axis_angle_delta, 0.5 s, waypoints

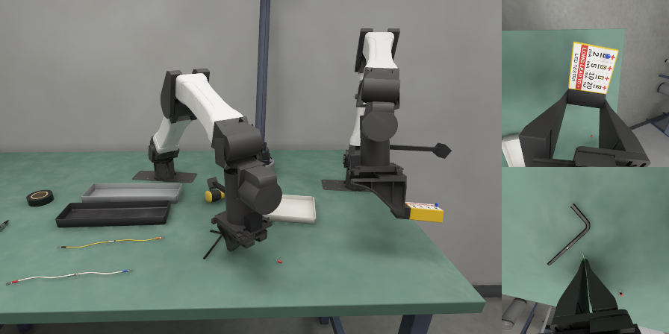R 401 -29 13, 4 3 -100, -70 71 -1, 4. L 355 317 105, 30 9 -95, 95 -14 29, 55. Camera 951 73 450, -91 -10 -41, -11 99 0

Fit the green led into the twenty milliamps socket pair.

right position: -1.2 2.9 9.8; rotation: 0.64 -0.54 0.55 23.0; gripper: 0.0
left position: -3.7 -9.3 3.1; rotation: -0.17 -0.46 -0.87 17.9; gripper: 4.5
